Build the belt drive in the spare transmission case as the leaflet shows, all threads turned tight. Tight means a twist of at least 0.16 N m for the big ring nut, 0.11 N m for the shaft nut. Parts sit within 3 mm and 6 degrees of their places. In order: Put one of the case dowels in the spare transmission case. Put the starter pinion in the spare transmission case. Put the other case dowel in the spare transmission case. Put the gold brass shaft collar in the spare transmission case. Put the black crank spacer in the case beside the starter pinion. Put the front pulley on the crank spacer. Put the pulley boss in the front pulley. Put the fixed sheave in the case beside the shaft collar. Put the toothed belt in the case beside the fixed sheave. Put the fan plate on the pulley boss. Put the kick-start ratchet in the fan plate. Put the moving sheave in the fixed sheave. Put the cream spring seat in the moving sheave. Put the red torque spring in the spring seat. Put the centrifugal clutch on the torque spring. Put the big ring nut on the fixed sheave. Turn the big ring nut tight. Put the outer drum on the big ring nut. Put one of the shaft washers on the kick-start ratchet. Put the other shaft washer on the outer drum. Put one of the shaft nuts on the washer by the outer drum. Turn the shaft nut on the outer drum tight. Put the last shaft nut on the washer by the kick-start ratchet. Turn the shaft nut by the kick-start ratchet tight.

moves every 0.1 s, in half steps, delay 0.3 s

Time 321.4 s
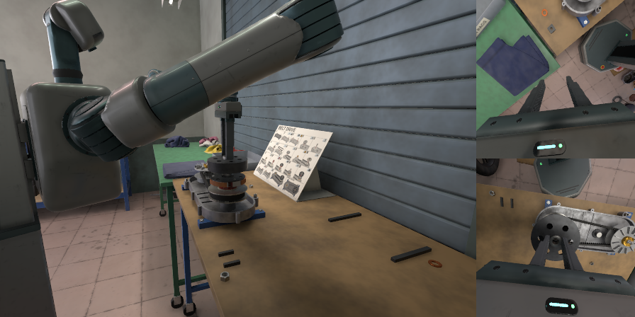C513 R489546442500600500465500594031e530470365 L401538554500600500483500401056e324505561

R500506496
hold
hold
hold
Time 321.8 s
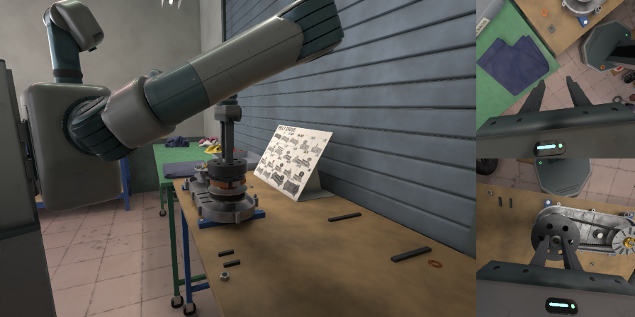C513 R489548442500600500465500594031e530471365 L401538554500600500483500401056e324505561

R500508496
R501518497
R501530497
R501534497
R498532497
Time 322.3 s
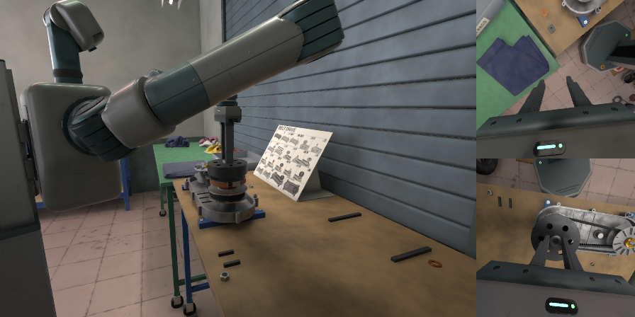C513 R489549442500600500465500594031e530471365 L401538554500600500483500401056e324505561

R498524497
hold
hold
R501500497
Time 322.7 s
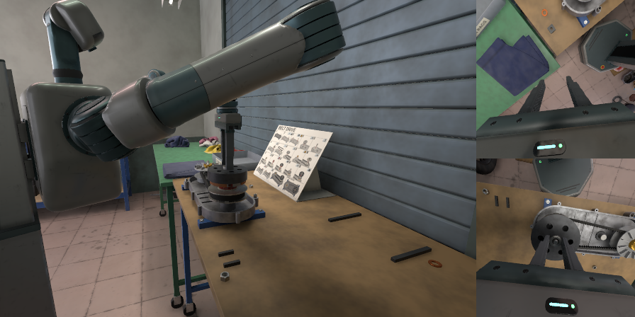C513 R489555442500600500465500594031e532474367 L401538554500600500483500401056e324505561

hold
hold
R501498497
hold
hold
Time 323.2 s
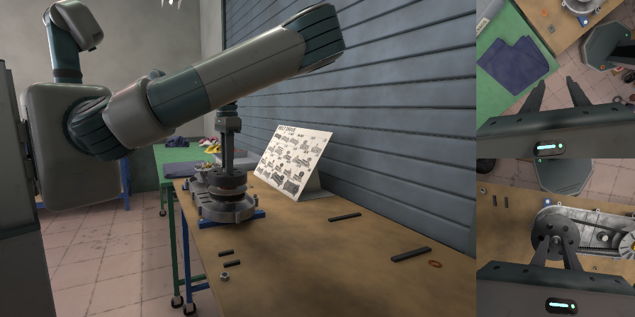C513 R489557442500600500465500594031e532475367 L401538554500600500483500401056e324505561

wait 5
R500502496500500500510
R500502496500500500508
hold
hold
hold
hold
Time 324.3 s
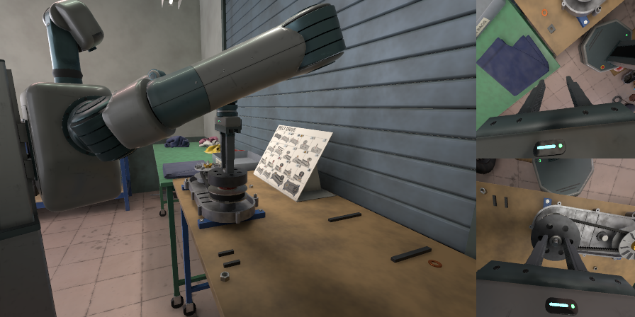C513 R489557442500600500465500594041e532475367 L401538554500600500483500401056e324505561

R499478498 L522514494e515494502
R502454496 L546528491500500500496e526486505
R515428491 L574546487e549476507
R532416480 L592560486500500500497e566488511
R556418468 L604568486e586502513
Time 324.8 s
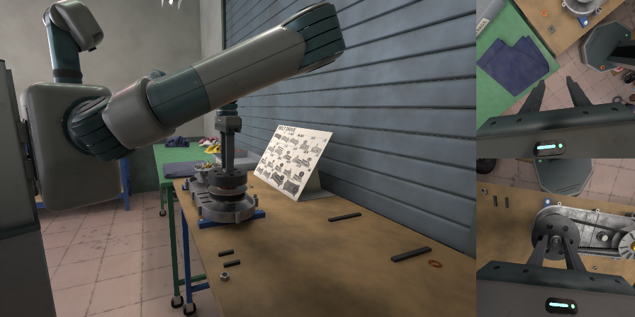C513 R489555442500600500465500594039e532475367 L402539554500600500484500401055e324505561

R575426459 L608570485
R588434453 L610572484
R594436450 L609572483501500497495
R594438450 L607572484
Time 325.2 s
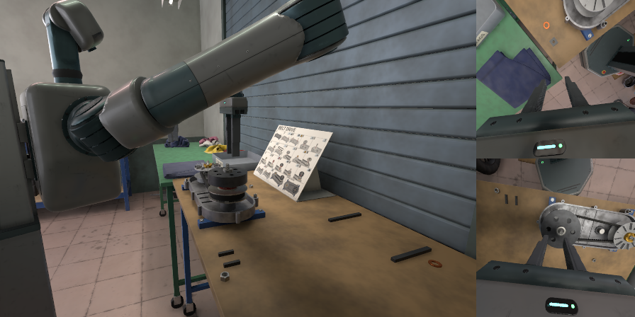C513 R496541438500600500465500594039e530471360 L418549552499600500484500401049e335501562

R591438449e494504464 L608572485501500497497
R589440450e493500474 L608572485
R584444453e494498483 L608572485
R570454462e497498495 L598576484
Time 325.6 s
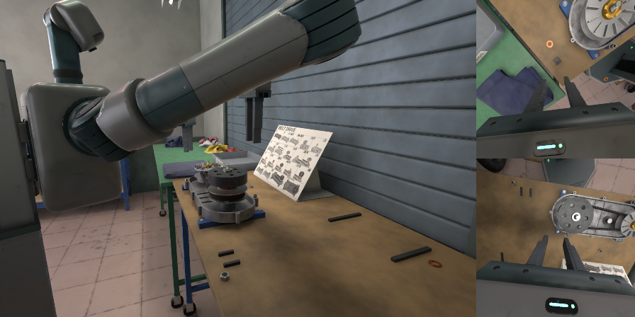C513 R512530431499600500465499594039e529474347 L437562550499600500484500401041e352505564

R552466470e499496503 L586578487
R529480482 L556574492
L529566494502498499497
L508550498
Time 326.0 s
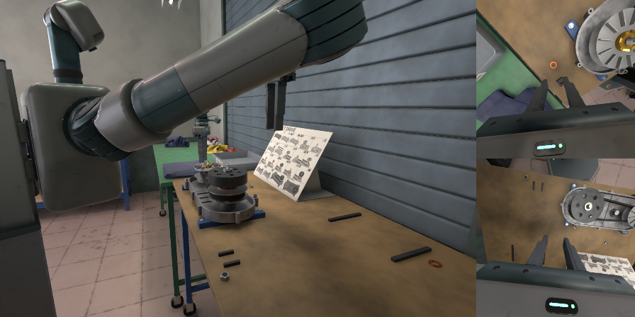C513 R524521424499600500465499594039e527475339 L453573548499600499484499401041e370511562

L501534497
L500520496
L500514496
hold
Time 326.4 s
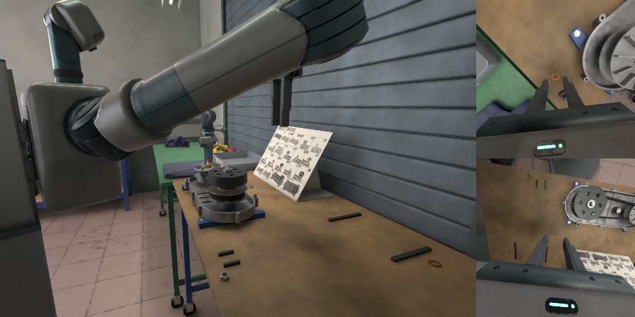C513 R528518422500600500465500594039e527475338 L460585548500600500484500401038e376517561

hold
hold
hold
hold
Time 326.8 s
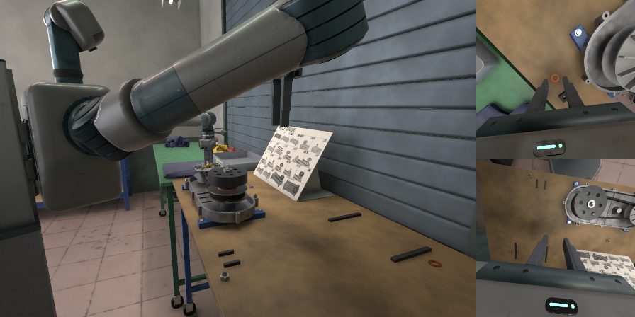C513 R528519422500600500465500594039e527475338 L460587548500600500484500401038e376519561

hold
L499500498
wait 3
L499516498
L499532498
L499544498
L501542497
L500528496
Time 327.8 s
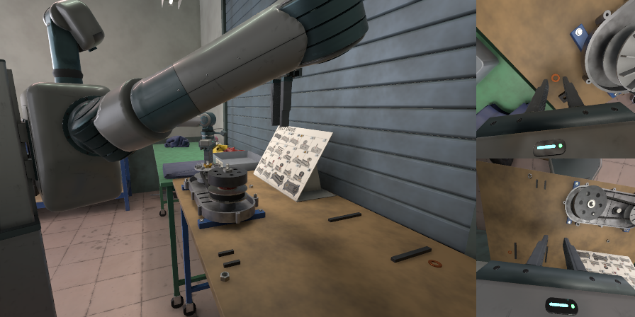C513 R528519422500600500465500594039e527475338 L460588548500600500484500401038e376519561

hold
hold
hold
L501502497
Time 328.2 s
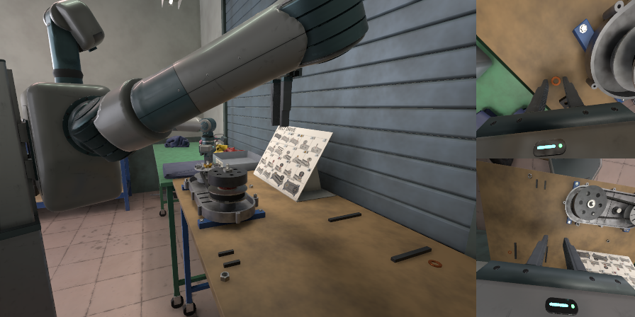C513 R528519422500600500465500594039e527475338 L460595548500600500484500401038e376523561

L501506497
L501510497
L500512496
L500510496
L499500498
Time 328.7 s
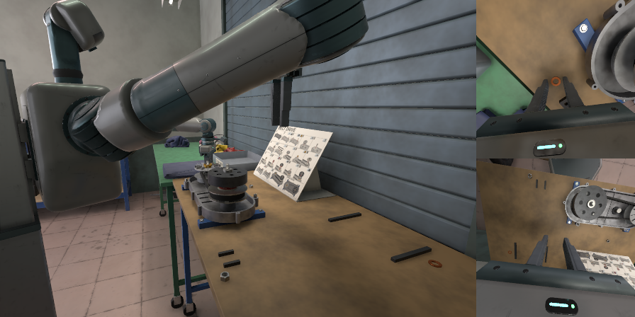C513 R528519422500600500465500594039e527475338 L460596548500600500484500401038e376523561

hold
hold
hold
hold
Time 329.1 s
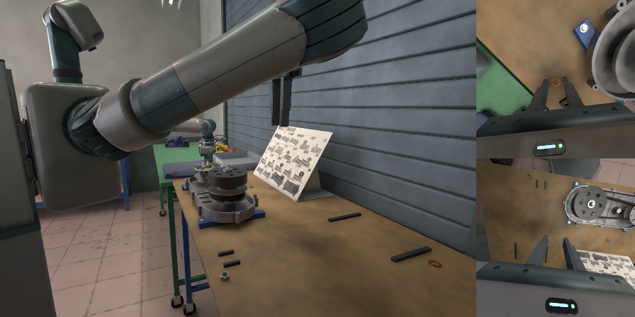C513 R528518422500600500465500594039e527475338 L460596548500600500484500401038e376524561

L500500496
L500500496500500500462
hold
hold
hold
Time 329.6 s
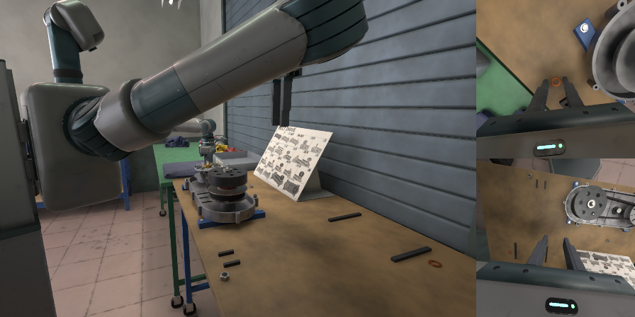C513 R528519422500600500465500594039e527475338 L460596548500600500484500401038e376524561

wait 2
L501474497
L500446496
L502410487
L502392476
L504388453
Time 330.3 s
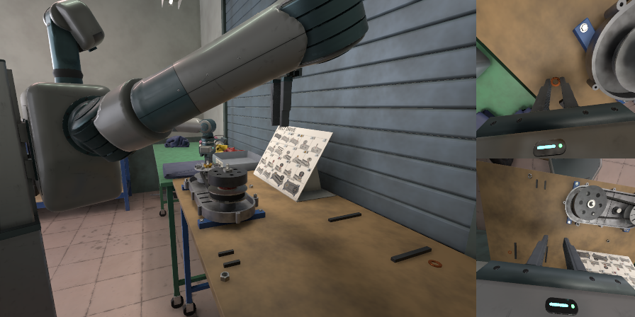C513 R528519422500600500465500594039e527475338 L460595548500600500484500401024e376524561

L507394430e528448492
L507402411e533448489
L509408403e538450486
L508412399e545454482
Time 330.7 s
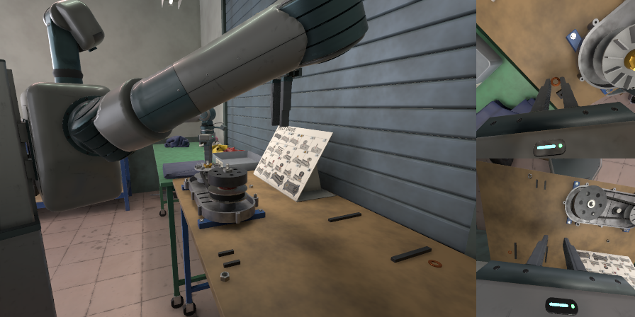C513 R528518422500600500465500594039e527475338 L460581546500600500484500401024e377516561

L508412399e544452480
L509412396
L508422399
L507466409
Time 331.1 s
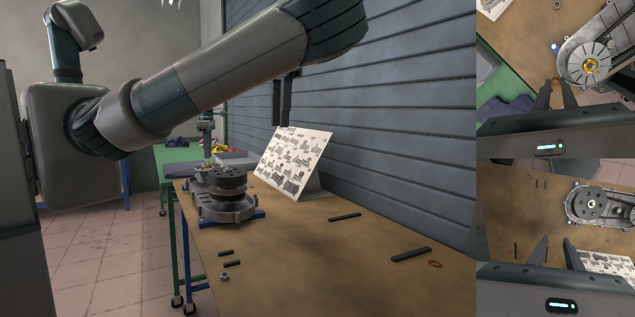C513 R528519422500600500465500594039e527475338 L462562530500600500484501401024e383506558

L506512426
L503548451
L502558476
L500550488
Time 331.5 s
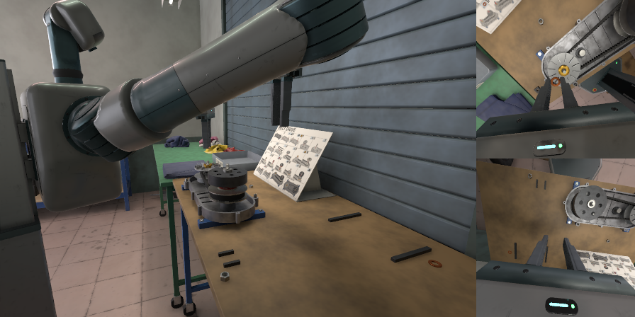C513 R528518422500600500465500594039e527475338 L463549513500600500484501401024e392497554

L500536496
L500522496
L501514497
hold
